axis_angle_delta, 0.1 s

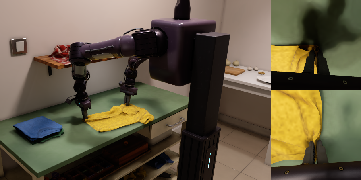R 544 -174 797, 0 18 -98, 99 14 3, 5. L 558 158 798, 3 -17 -98, 98 -17 6, 6. Base. Camera -639 1049 1492, 63 -70 -33, -73 -68 4

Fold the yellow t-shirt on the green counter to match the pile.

right position: -0.4 -0.1 -0.2; gripper: 0.7
left position: -0.4 0.1 -0.3; rotation: 0.46 0.73 0.50 0.1; gripper: 0.1
